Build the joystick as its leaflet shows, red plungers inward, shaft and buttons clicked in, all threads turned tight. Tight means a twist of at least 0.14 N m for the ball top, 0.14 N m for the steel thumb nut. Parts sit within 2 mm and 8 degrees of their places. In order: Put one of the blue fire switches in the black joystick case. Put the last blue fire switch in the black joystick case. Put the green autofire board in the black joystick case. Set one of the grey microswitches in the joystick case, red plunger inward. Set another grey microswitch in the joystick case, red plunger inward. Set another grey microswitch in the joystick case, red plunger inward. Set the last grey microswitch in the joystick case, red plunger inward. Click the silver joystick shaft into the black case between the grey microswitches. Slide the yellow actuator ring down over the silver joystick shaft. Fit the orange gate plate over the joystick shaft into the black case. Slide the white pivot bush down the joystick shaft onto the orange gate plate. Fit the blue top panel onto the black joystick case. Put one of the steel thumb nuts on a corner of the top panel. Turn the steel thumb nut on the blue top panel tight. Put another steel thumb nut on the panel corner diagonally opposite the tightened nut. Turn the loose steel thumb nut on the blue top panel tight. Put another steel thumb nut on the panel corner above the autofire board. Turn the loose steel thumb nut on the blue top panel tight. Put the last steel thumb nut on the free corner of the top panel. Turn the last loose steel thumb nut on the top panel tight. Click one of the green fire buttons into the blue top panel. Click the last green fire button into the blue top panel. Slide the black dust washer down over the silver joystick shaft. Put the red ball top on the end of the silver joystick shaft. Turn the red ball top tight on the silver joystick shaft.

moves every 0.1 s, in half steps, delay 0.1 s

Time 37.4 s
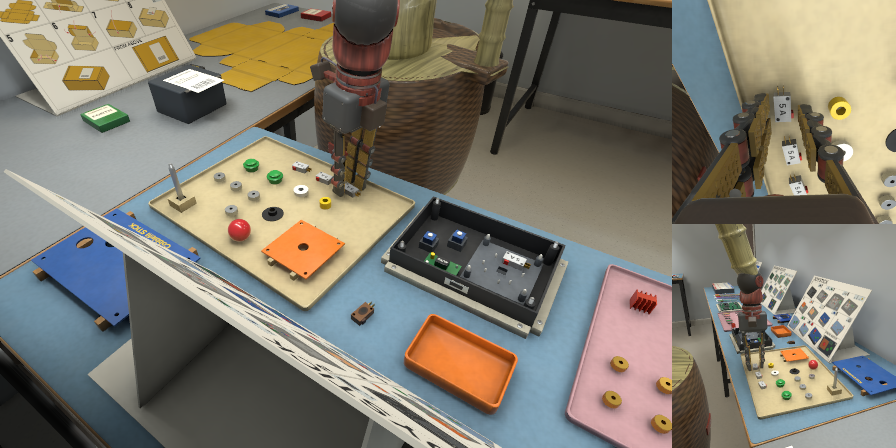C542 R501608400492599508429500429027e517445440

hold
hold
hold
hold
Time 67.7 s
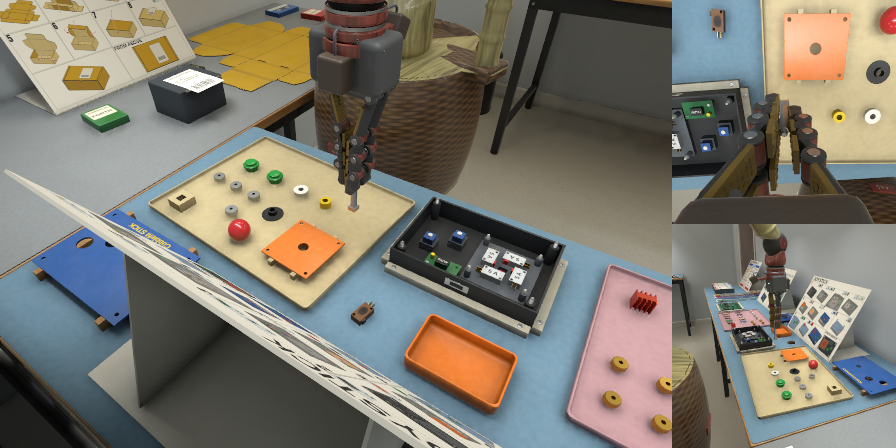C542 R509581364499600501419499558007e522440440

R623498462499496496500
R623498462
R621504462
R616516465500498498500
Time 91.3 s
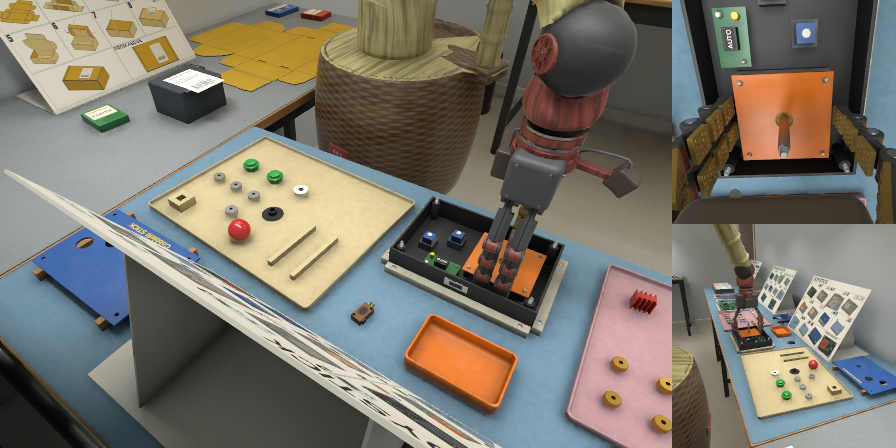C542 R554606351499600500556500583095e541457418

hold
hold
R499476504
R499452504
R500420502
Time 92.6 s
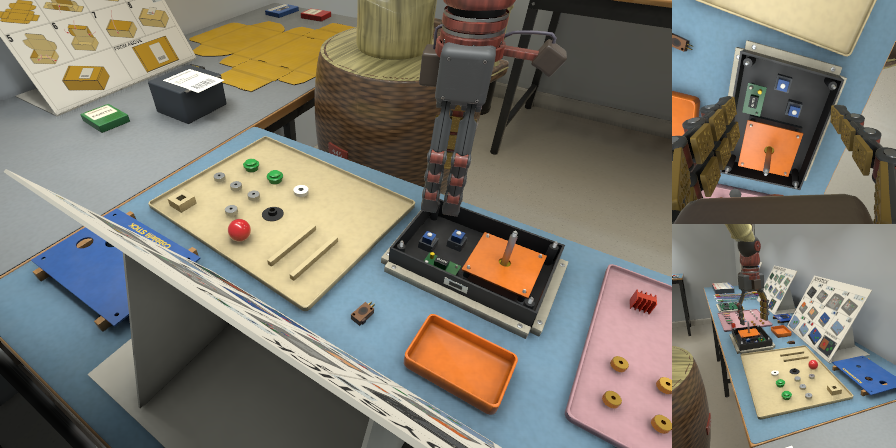C542 R530583366500600499525501597088e529440441

R396498569501458502460
R396498569501456502461
R396498569501456502500
R397502567501458502500
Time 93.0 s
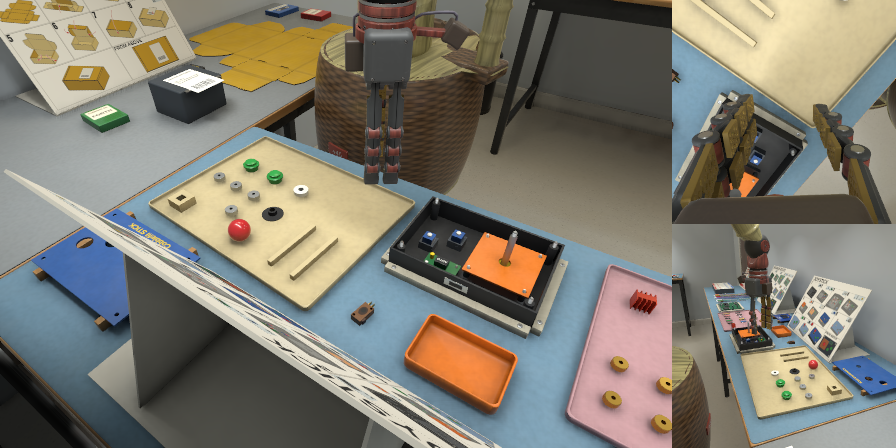C542 R509583380501600499494501600053e522437451

R399506568501458502500
R404522565501460502500
R414542557501464502500
R433568545501472502500
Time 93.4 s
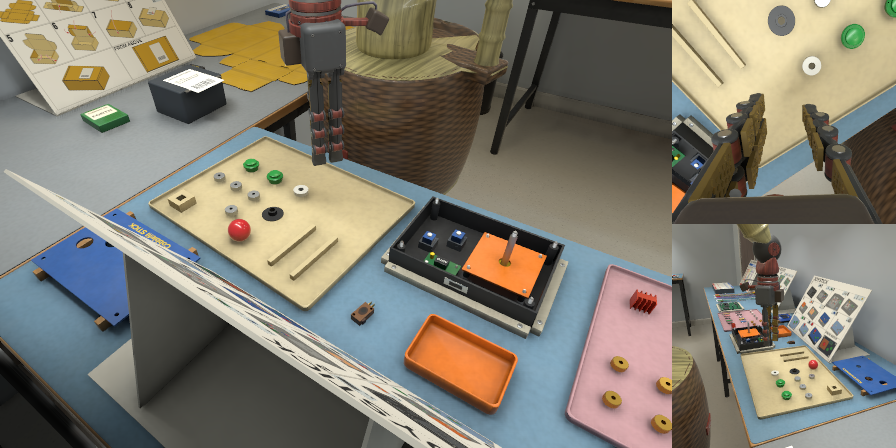C542 R490586393501600500466501594036e516436456

R454582530499480504500
R475578519
R489562510500496502500
R499534506
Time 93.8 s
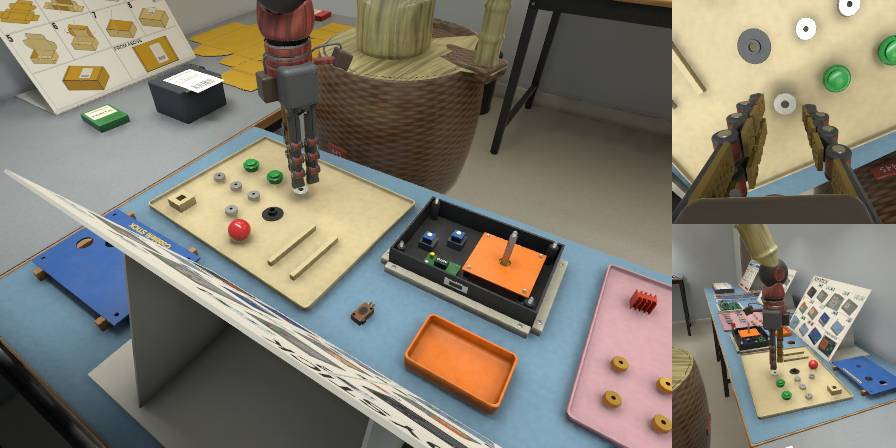C542 R481601398501600499456501590036e508442449

hold
R500496502500500502500
R500496502
hold
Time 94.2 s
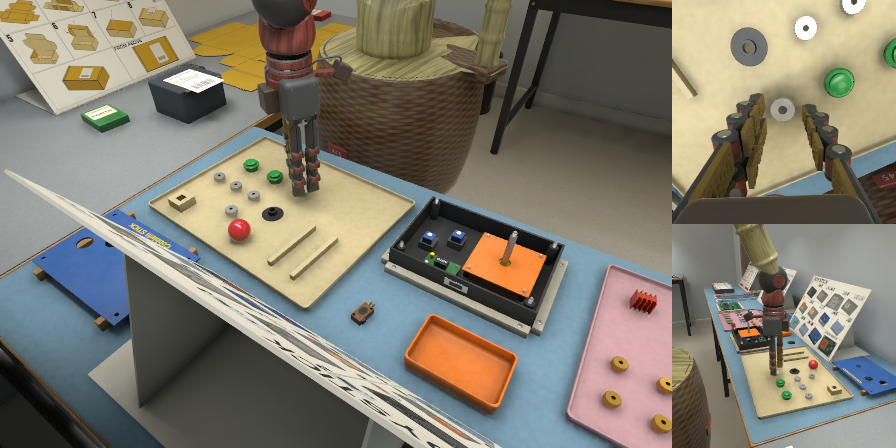C542 R481604398500600500455500589037e506444446

hold
hold
R501508502
R502518500
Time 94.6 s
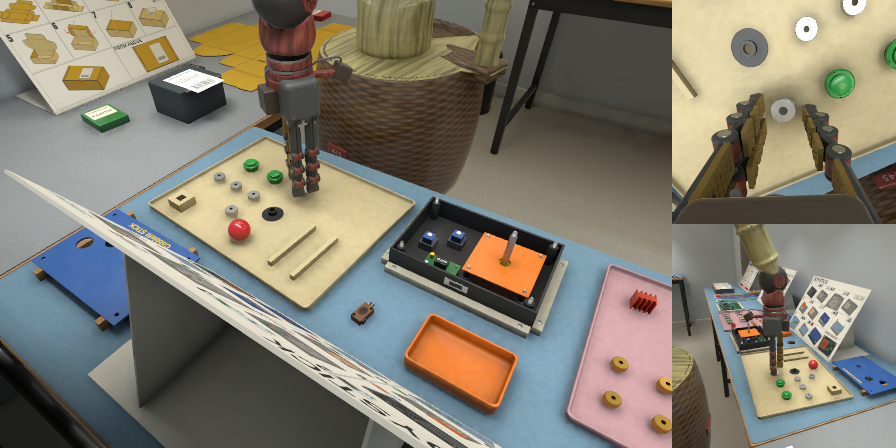C542 R481604398500600500455500589036e506445446

R502518500
R500508502
hold
hold
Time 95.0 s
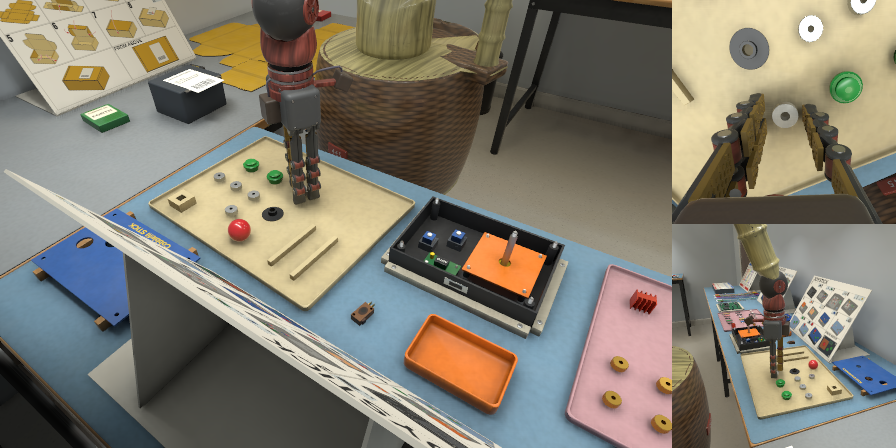C542 R481608398500600500455500589036e505446443

hold
R500496502500500500481
hold
hold
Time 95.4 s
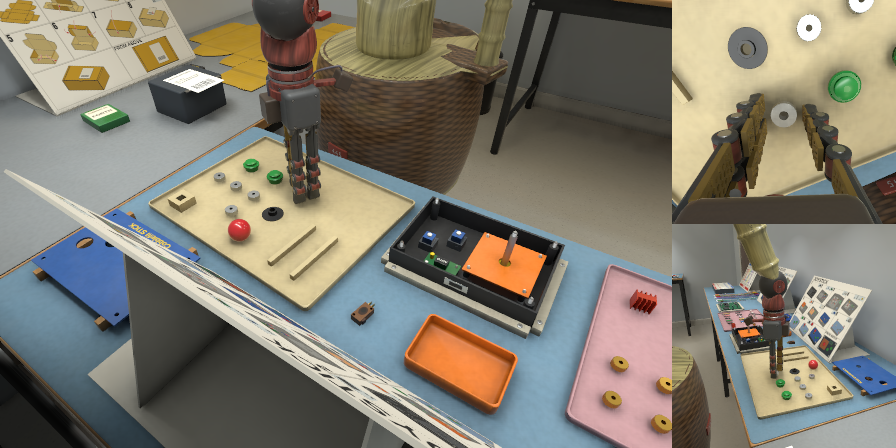C542 R481608398500600500455500589036e505446443

R501498502
hold
hold
hold
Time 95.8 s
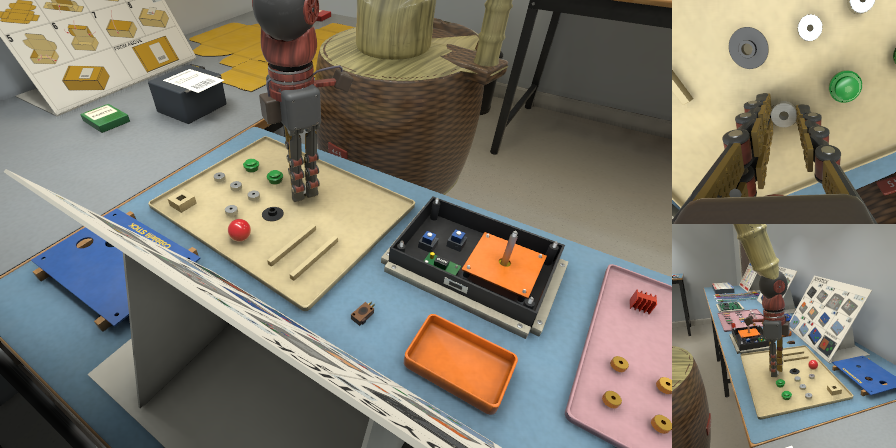C542 R481608398500600500455500589024e505447443

hold
R499498504500500500492
hold
hold
hold
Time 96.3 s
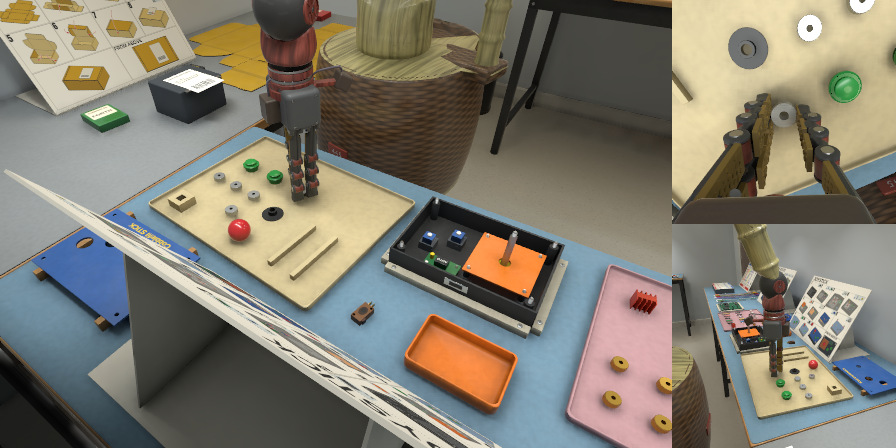C542 R481608398500600500455500589023e505447443

hold
hold
hold
R501474502
R504446501
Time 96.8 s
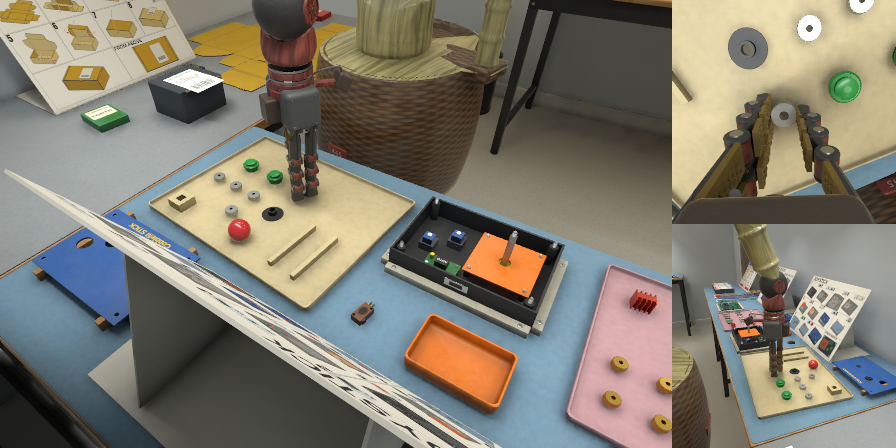C542 R481608398500600500455500589023e505447443

R514412493500494500500
R526396486500488500500
R548400471500478500500
R571416456500470498500
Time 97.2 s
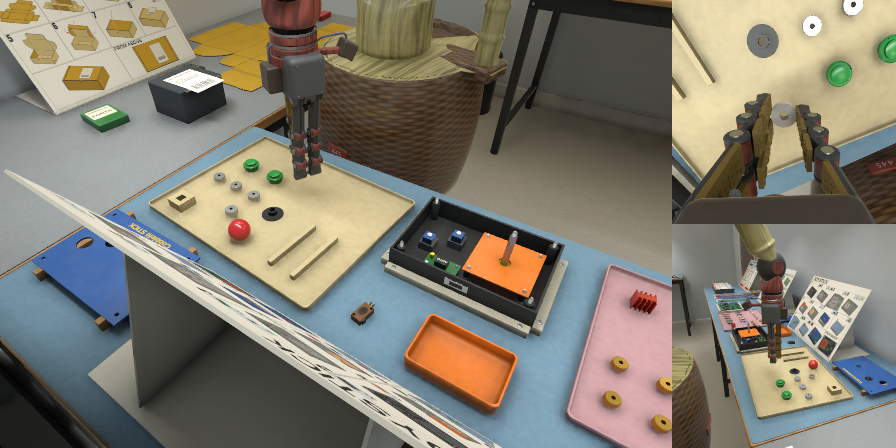C542 R484593396499600500452500587023e511439453

R589446442500460498500
R598470436500456498500
R605490435500452498500
R607494434499452498500
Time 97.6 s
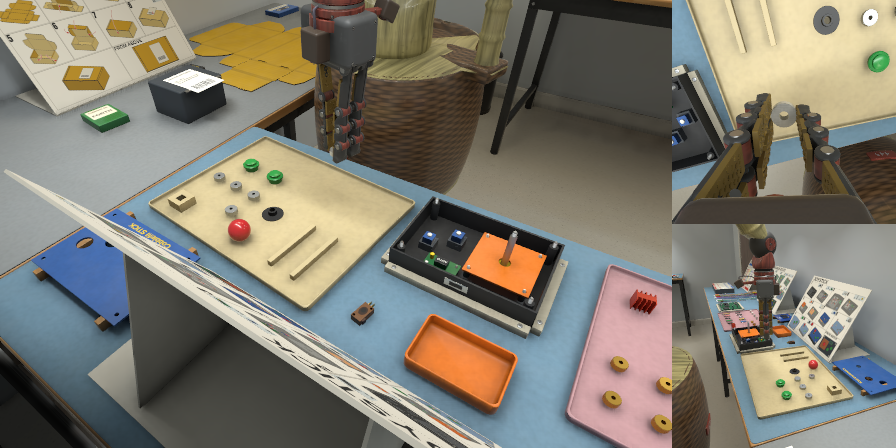C542 R500581386499600500431499573023e519436455

R609496434499452498500
R609496434499452498500
R609498434499452498500
R607498434499452498500
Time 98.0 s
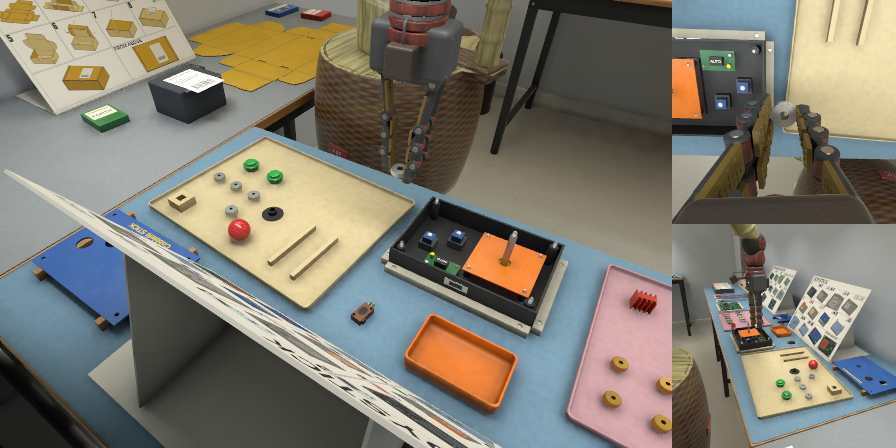C542 R525581370499600500409499542023e527439444

R605500433499452498500
R603502435500454498500
R592512442500460498500
R577518453499466498500
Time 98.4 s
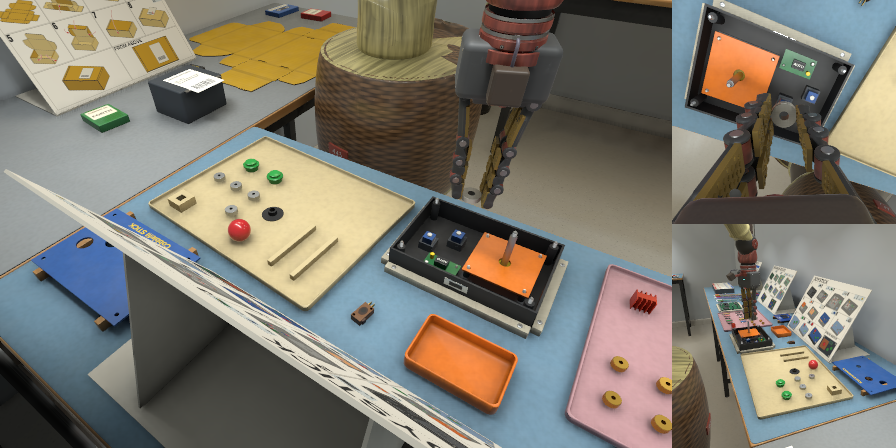C542 R543581358499600501401499515023e533442436

R548526473497478497500
R521526489499488498500
R506520499
R501510502
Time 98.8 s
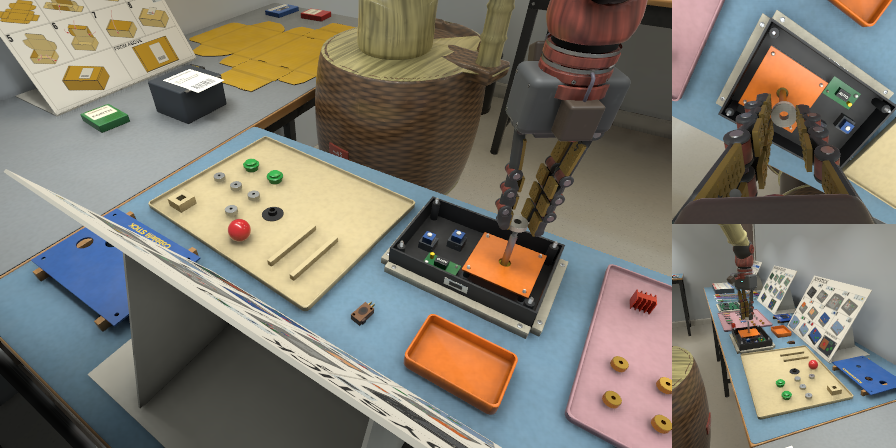C542 R554586351500600501400500498023e538447428

R501504502
hold
hold
R500496502
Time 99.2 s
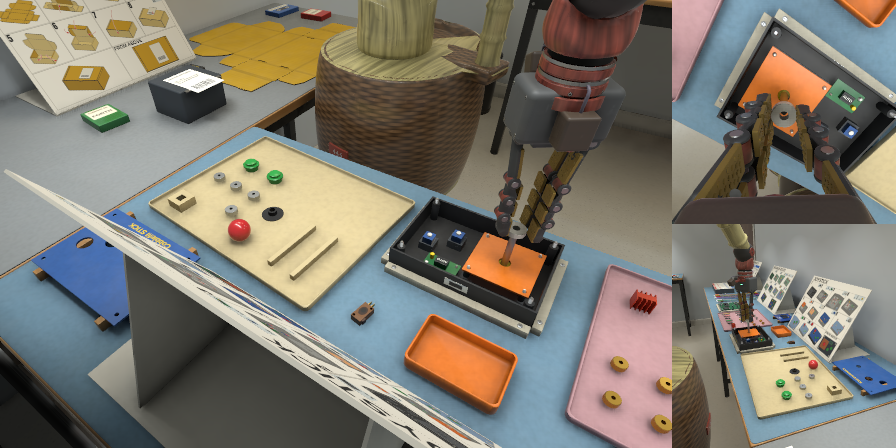C542 R554588351500600501400500497023e539448427

hold
hold
R500498502498502501500
R500500502498514501500
R501502502498526500500
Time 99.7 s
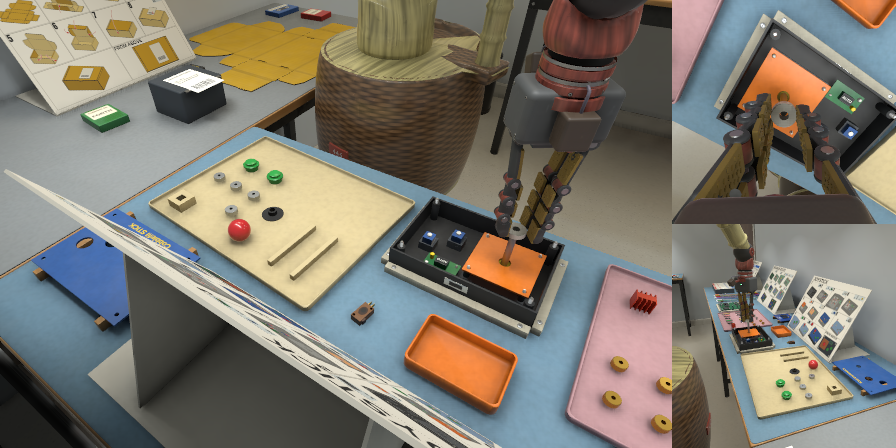C542 R554589350499600500400499499023e539448427

R501500502500532500500
R499500504500532500500
R499500504500532500500
R499502504500530500500
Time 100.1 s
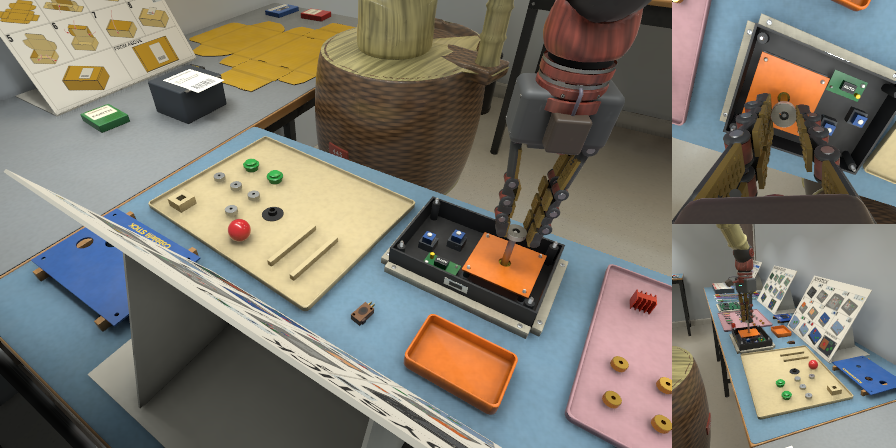C542 R554589350499600500402499521023e539449427

R500502502500520500500
hold
hold
hold
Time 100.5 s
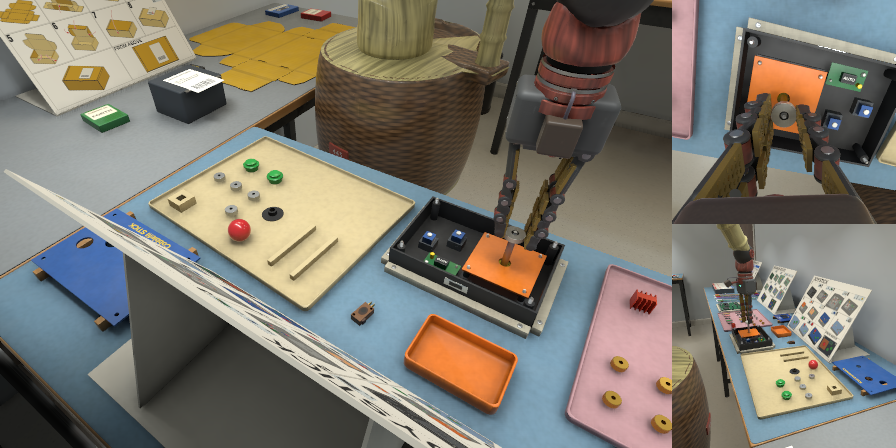C542 R554590350499600500405499532023e539449426

R500516502
R500538502
R499552504
R501548502498502500500
R501530502498516500500
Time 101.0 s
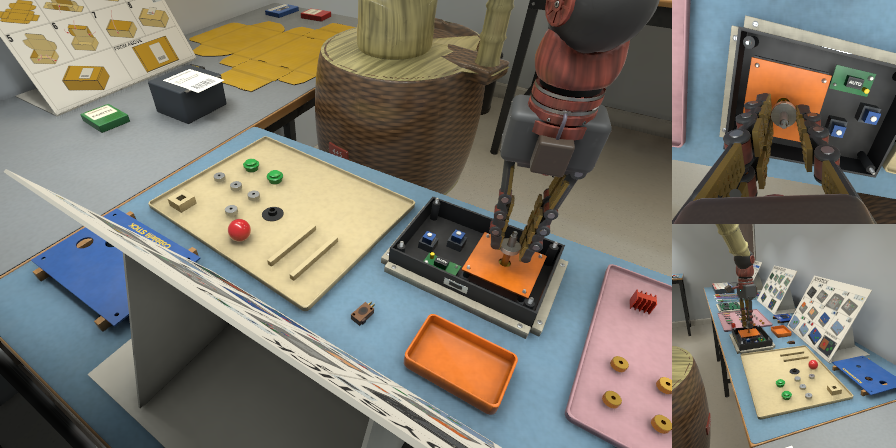C542 R554597350499600501405499532023e540452423

R499512504498532500500
R499500504498540500500
R500500502500540500500
R501502502500540500500
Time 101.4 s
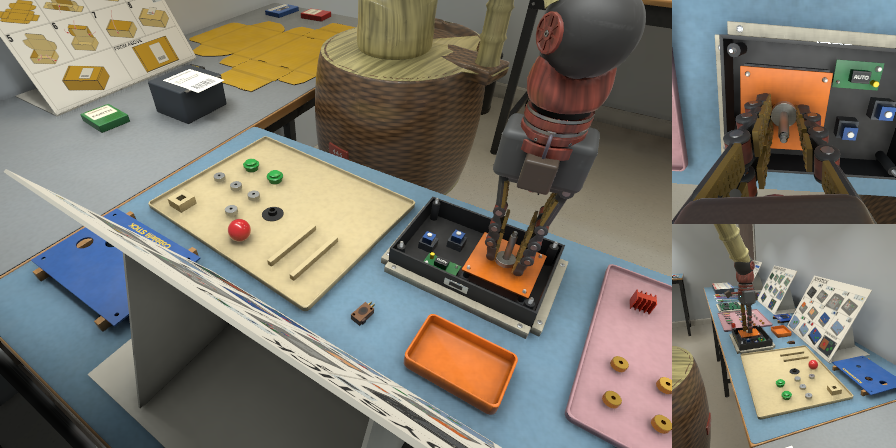C542 R554602351500600500413500549023e540454421

R501502502500538500500
R500500502500524500500
R499500504500510500500
hold
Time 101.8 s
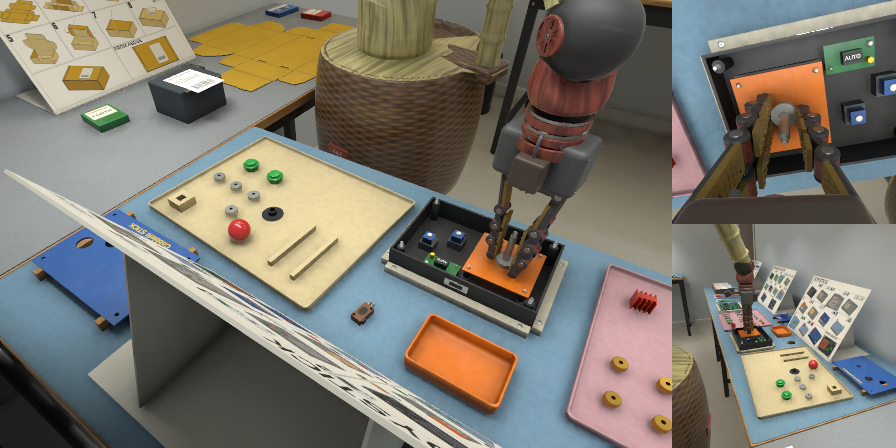C542 R554602350499600500427500569023e540455420

hold
R500500502500498500510
R500500502500498500509
hold
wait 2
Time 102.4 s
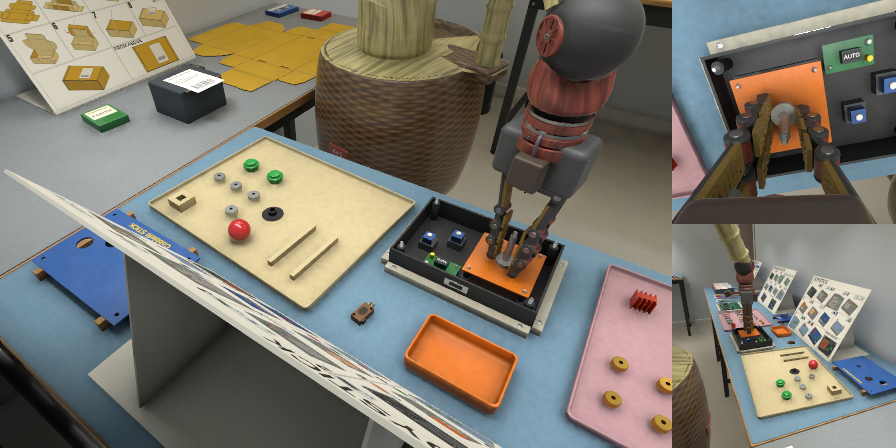C542 R554602350499600500428500569024e540455420

hold
hold
hold
R501476504500500500500
R499450506
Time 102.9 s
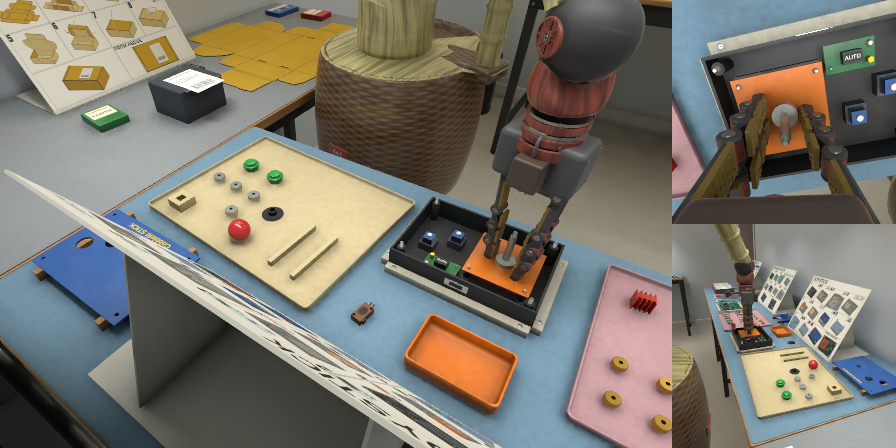C542 R554602350500600500428500569032e540455420

R493416504498498500500
R477404509500492500515
R439418512500478500500
R401452517502464500500
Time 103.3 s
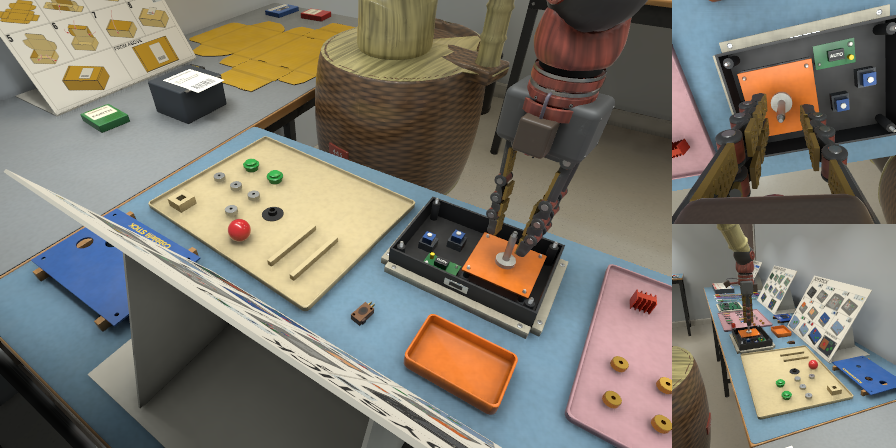C542 R552589351500600499426500568032e538448428

R378480519502456500500
R372492518500454500500
R371496522500452502500
R373498524500452502500
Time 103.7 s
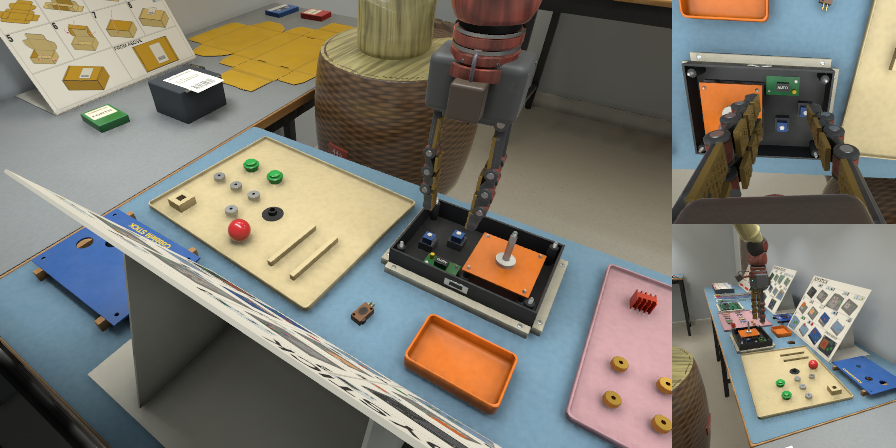C542 R530583354501600500411501545047e528444434

R373496522501452504500
R371498522501454504500
R371498522500454502500
R371498522500452502500
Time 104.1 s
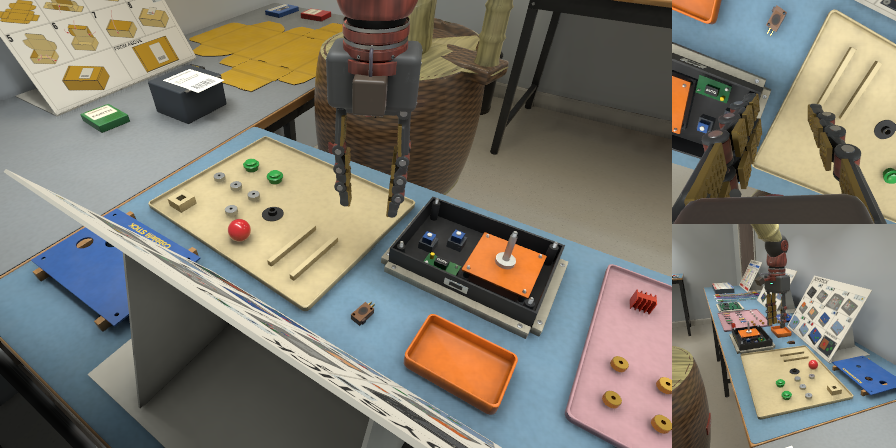C542 R504582358501600500401501513047e518443436

R371498522499452504500
R371498522501452504500
R371498522501454502500
R371498522500454502500
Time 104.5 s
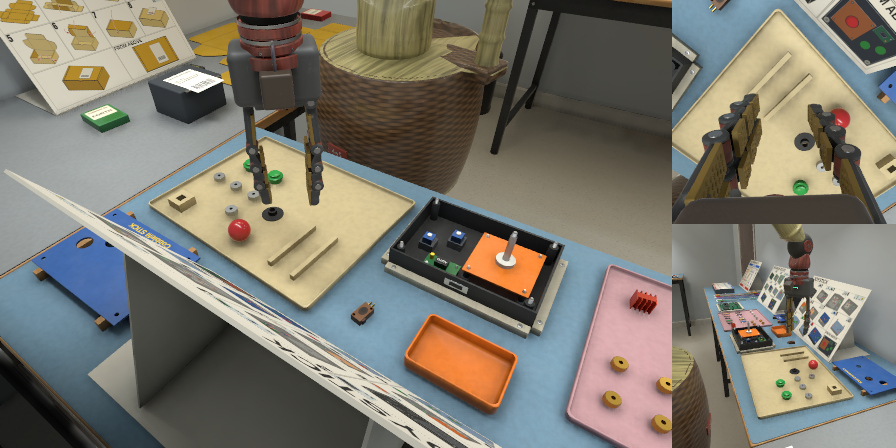C542 R478583362501600500402501480047e507444436

R371498522499452504500
R371498522499452504500
R371498522500452502500
R373502522501454502500
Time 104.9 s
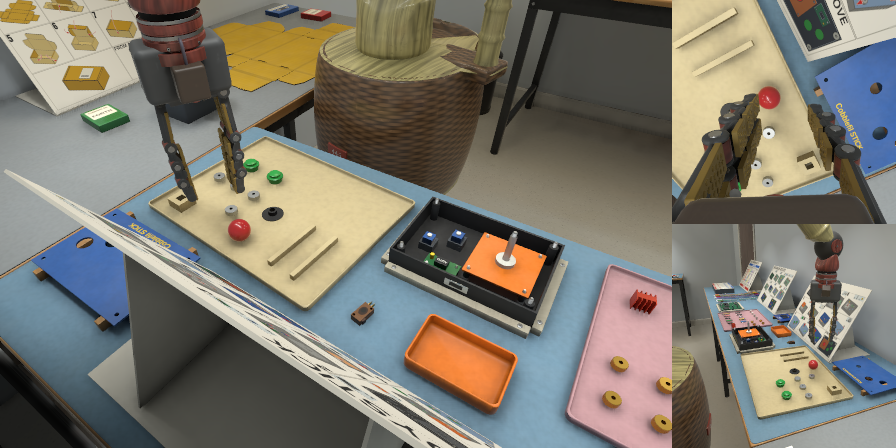C542 R453582366501600500414500449047e496447436

R377514521501456504500
R384530519499458504500
R405556518500464502500
R429576513500474502500
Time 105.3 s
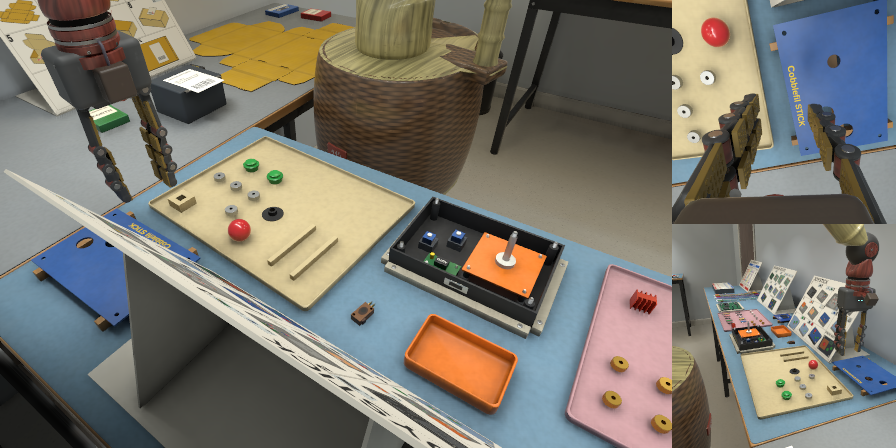C542 R428586369501600500434500425047e483453434

R461578509500486502500
R482564506500494502500
R495536505
R501512504500498502500
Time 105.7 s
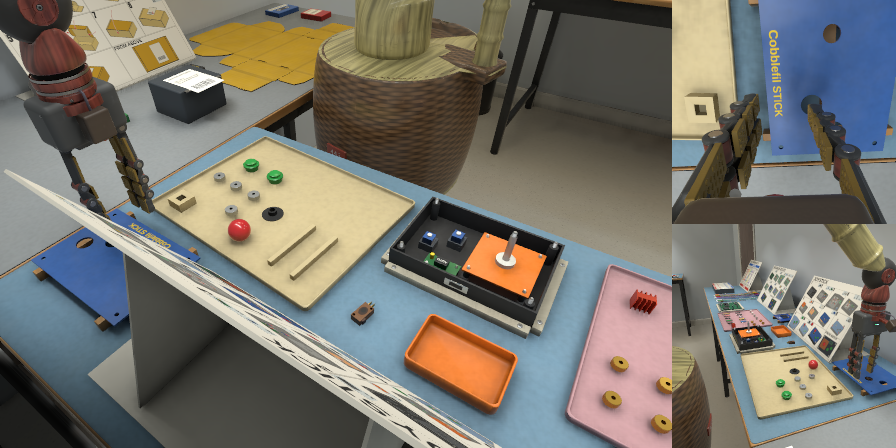C542 R418600371501600500443501418047e473462430

hold
hold
R500512502
R498524501
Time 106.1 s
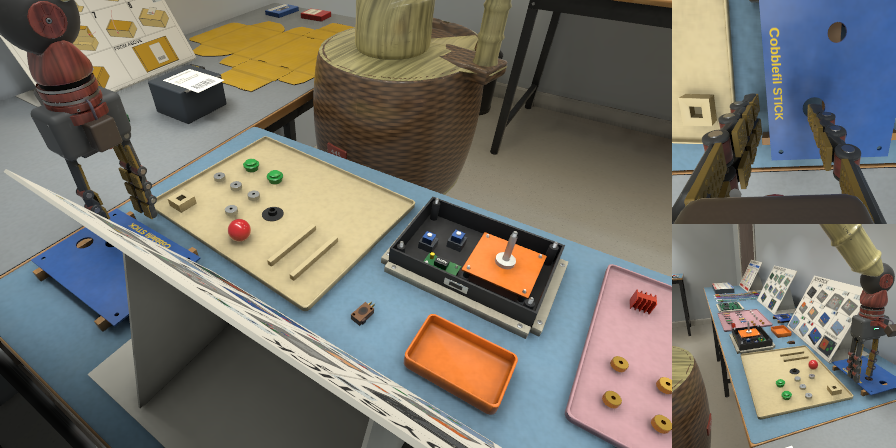C542 R418602371500600500444500417047e473463429

R500524502
hold
hold
R501496504
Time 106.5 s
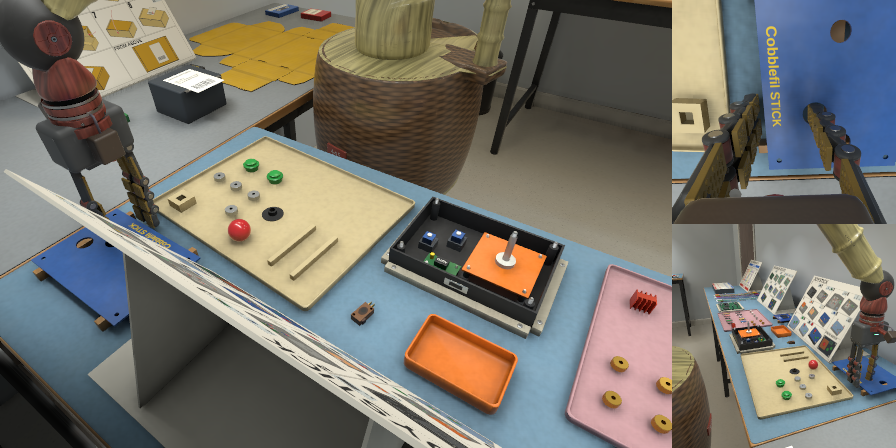C542 R418606371500600500444500417047e472466428

hold
R500498502500500500480
hold
hold
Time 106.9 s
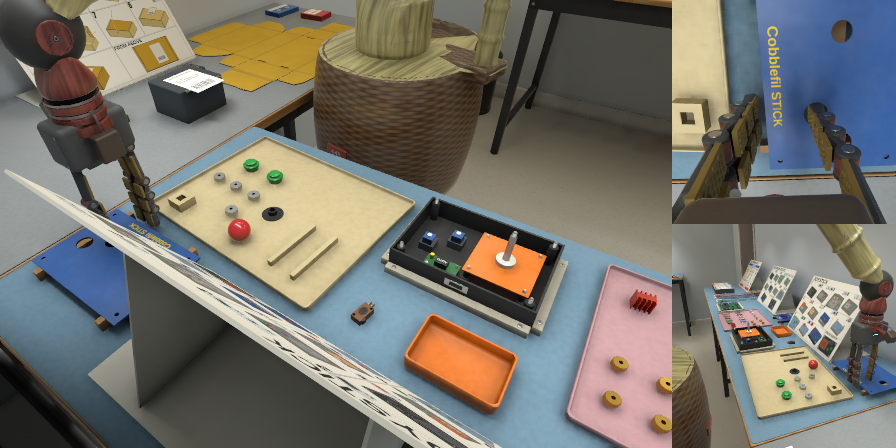C542 R418606371500600500444500417047e472466428

hold
hold
hold
hold
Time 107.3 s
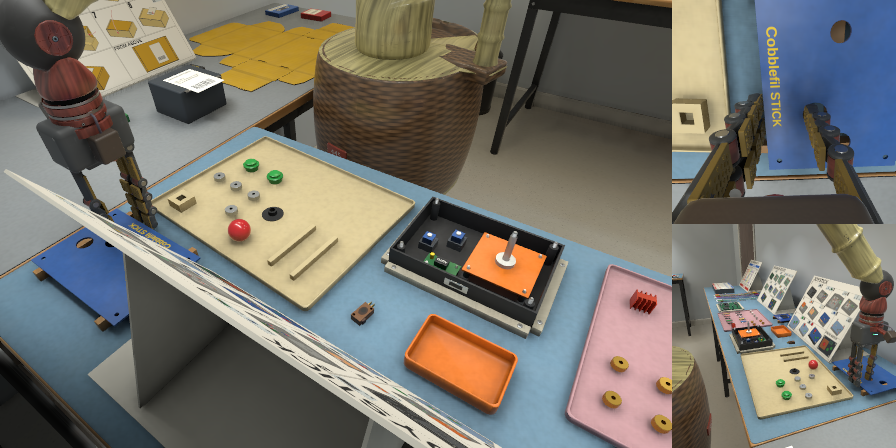C542 R418606371500600500444500417037e472466428

hold
hold
hold
hold
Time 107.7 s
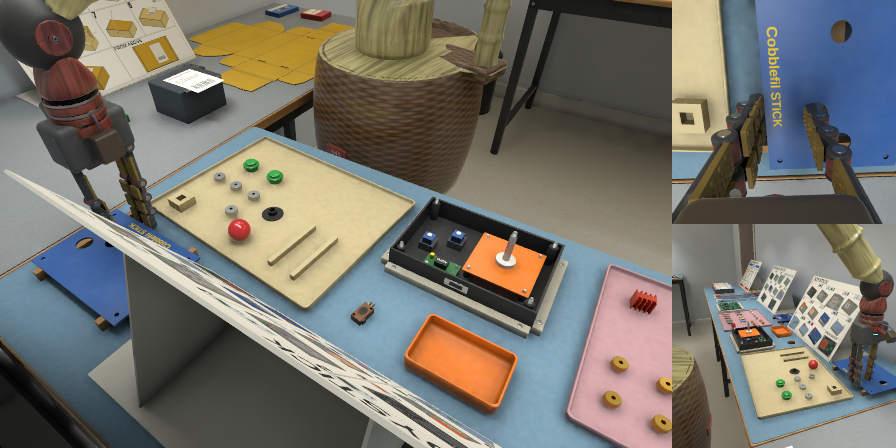C542 R418606371500600500444500417037e472466428

hold
hold
hold
R501472504
R502444507
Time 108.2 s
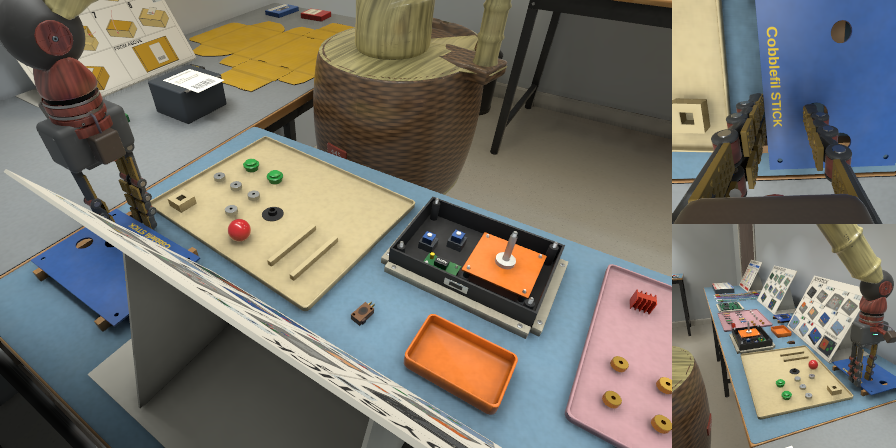C542 R418606371500600500444500417036e472466428

R508408516
R521392532
R536396554
R548418572
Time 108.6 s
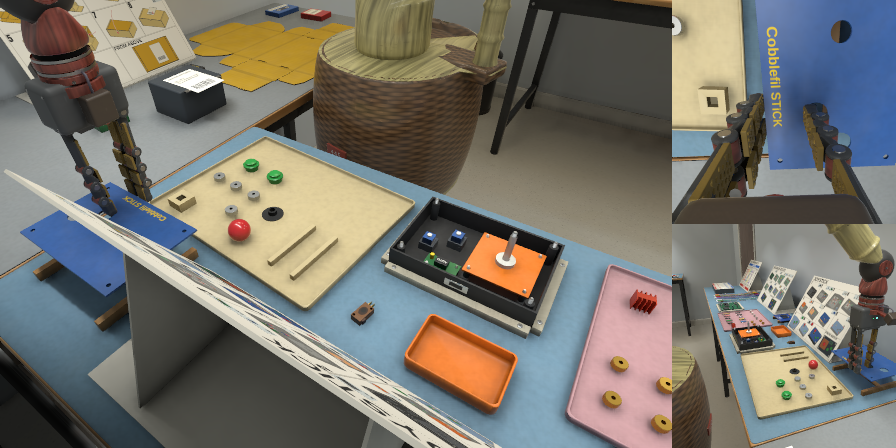C542 R420591374500600500444500417036e478456434

R548454574
R540476561
R538494555
R540498553
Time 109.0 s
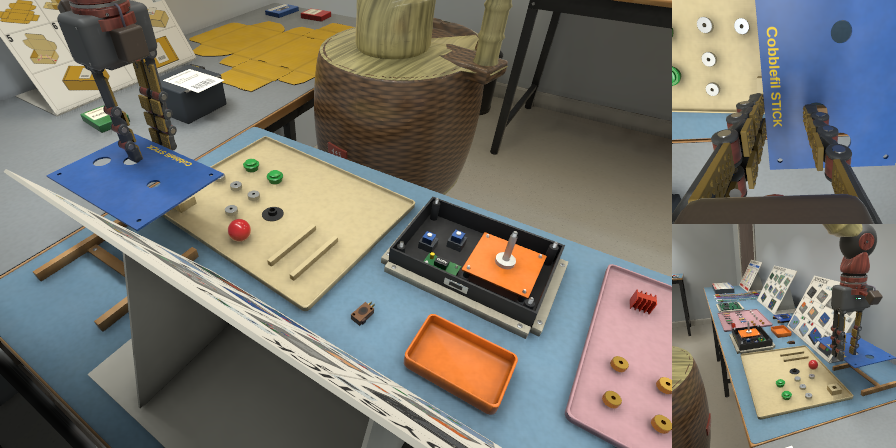C542 R429580387500600500444499417036e487445446

R559498568
R581494580
R605494577
R617496562
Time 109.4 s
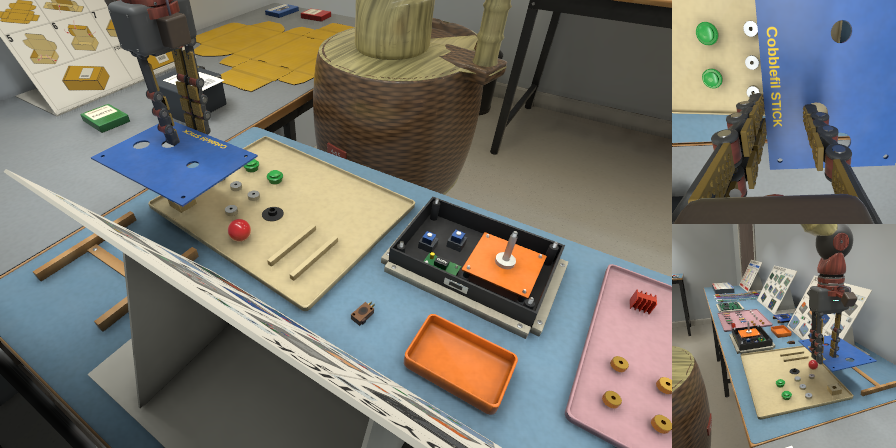C542 R441580400500600500444500417036e496439455

R623498536
R626500515
R628498490
R628498474
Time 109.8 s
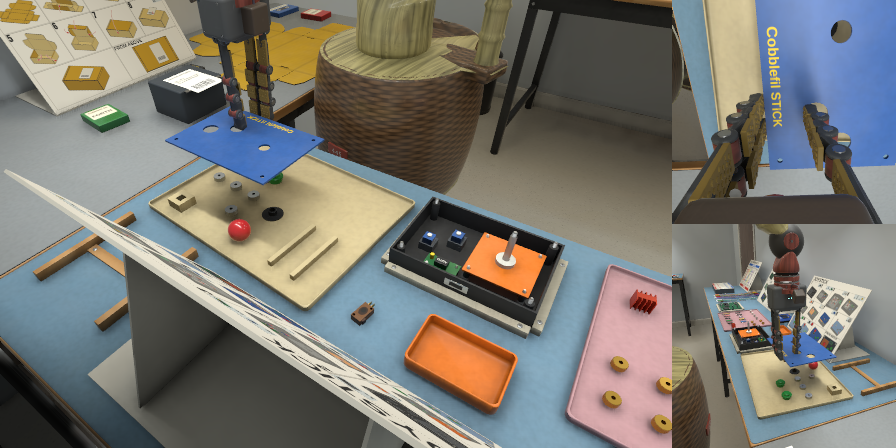C542 R469580408499600500444500417036e514434466

R626496459
R622496450
R620496441
R618498438
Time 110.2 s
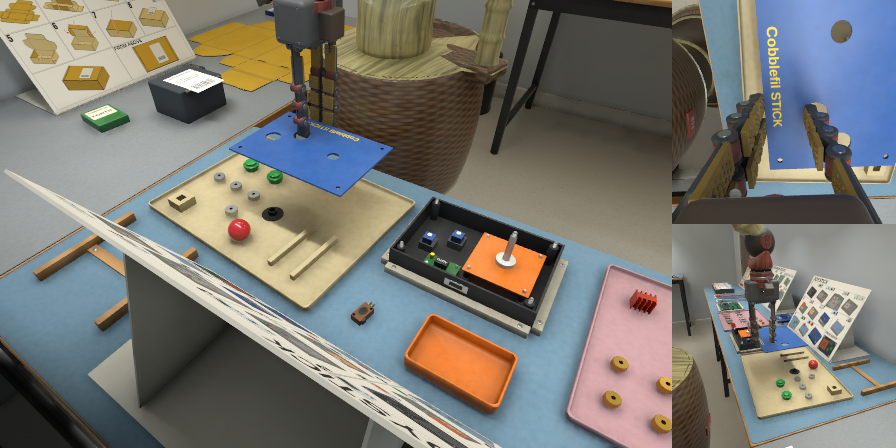C542 R491580401498600501444500417036e519433466

R619496437
R618496438
R620496439
R618498440
